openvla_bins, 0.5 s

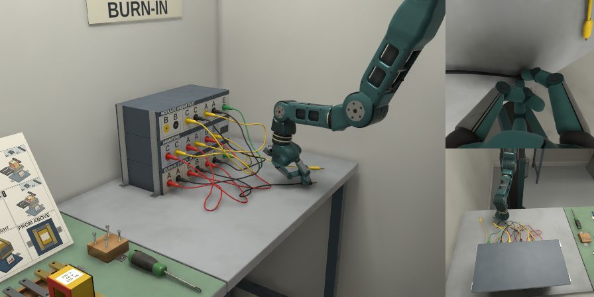R 254 106 1423, 52 79 33, 85 -52 -10, 19, tips 0 30 106, 11 6 150, -10 6 150. Base. Camera 1441, -1 -94 -34

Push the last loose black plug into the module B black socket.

131 112 116 129 104 113 33 128 128 128 128 128 128 128 128 128 128 128 128
